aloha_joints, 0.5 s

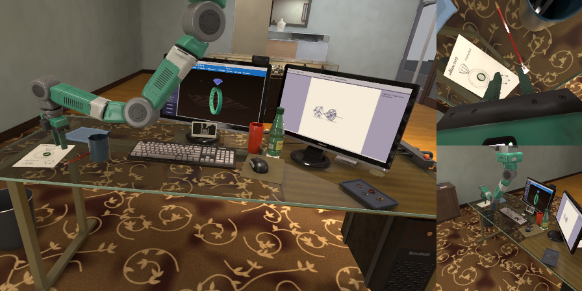R joints -28 29 33 81 -22 -104 -65, 526 23 73, -1 -11 -99, -84 54 -5, 35. Torso joints 215. Base. Camera -103 968 528, 2 -92 -40, -100 -5 7
[-0.482, 0.504, 0.578, 1.406, -0.389, -1.822, -1.138, 0.31, 0.215, 0.000, 0.000, 0.000]

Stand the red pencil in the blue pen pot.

[-0.498, 0.457, 0.481, 1.389, -0.464, -1.880, -1.280, 0.31, 0.215, 0.000, 0.000, 0.000]
